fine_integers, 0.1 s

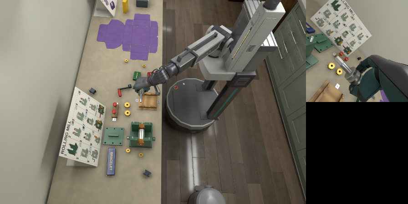R 594 390 228, -1 -16 -99, 100 -5 0, 31, tips 16 24 122, 24 69 122, 8 70 123, -8 29 65, -16 31 56. Base. Camera 609 1073 1370, -7 -47 -88, -100 3 6
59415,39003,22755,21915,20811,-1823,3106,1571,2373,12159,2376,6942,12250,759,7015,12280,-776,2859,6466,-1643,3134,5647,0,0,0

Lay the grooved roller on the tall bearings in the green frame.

59422,38975,22981,21910,20806,-1816,1627,1836,6109,10460,2177,5459,11880,555,4810,11278,-803,2856,6335,-1580,3140,5737,-1,51,0
